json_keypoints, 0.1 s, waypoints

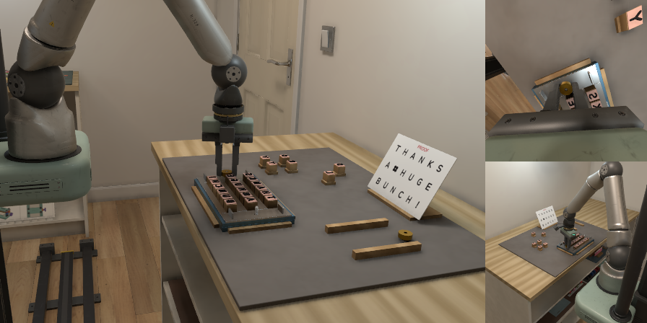R 435 -152 48, 0 0 -100, 95 -32 0, 23. Base. Camera 140 -1156 411, 30 90 -31, 95 -30 3
{"arm": {"points": [434.8, -152.6, 167.6, 414.3, -145.5, 47.6, 455.1, -159.1, 47.5]}, "base": [0.0, 0.0, 0.000]}

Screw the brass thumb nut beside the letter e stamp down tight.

{"arm": {"points": [434.8, -152.1, 167.1, 421.1, -140.1, 47.2, 448.7, -163.6, 47.1]}, "base": [0.0, 0.1, 0.000]}
